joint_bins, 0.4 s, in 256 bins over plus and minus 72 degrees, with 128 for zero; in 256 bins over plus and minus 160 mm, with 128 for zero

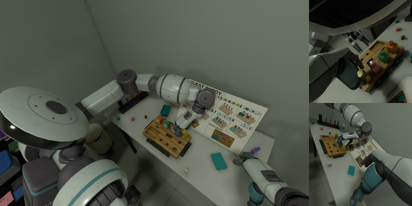R joints 25 69 60 116 103 -106 -14, 453 -566 1064, 0 1 -100, 83 56 0, 119, tips 21 -14 152, 30 130 154, 6 130 155. L joints 131 -6 -91 72 128 -107 -115, 590 -245 903, 0 0 -100, 95 -31 0, 33, tips 26 -31 153, 34 -84 155, 8 -85 154. Torso joints 279. Camera 221 -454 1634, 45 50 -74, 63 -76 -13

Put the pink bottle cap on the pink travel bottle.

128 128 128 128 128 128 128 255 128 128 128 128 128 128 128 128 128 130 136 131 136 132 132 140 106 127 130 128 128 126 128 128 126 128 128
